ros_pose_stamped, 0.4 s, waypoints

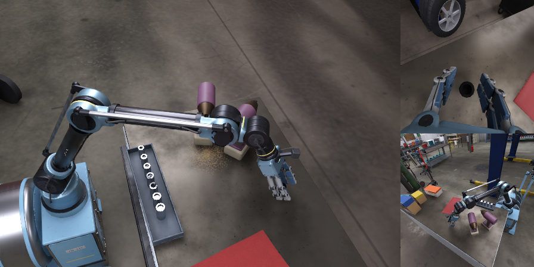R 1042 -477 1079, 40 -38 -83, -70 -72 -1, 58. Camera 531 -960 2054, 24 61 -75, 95 -31 5
pose: {position: {x: 1.0419, y: -0.4766, z: 1.0793}, orientation: {x: 0.887, y: -0.360, z: 0.269, w: 0.106}}
gripper: {position: 0.0583}

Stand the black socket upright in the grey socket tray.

pose: {position: {x: 1.0419, y: -0.4759, z: 1.0790}, orientation: {x: 0.885, y: -0.360, z: 0.273, w: 0.109}}
gripper: {position: 0.0182}
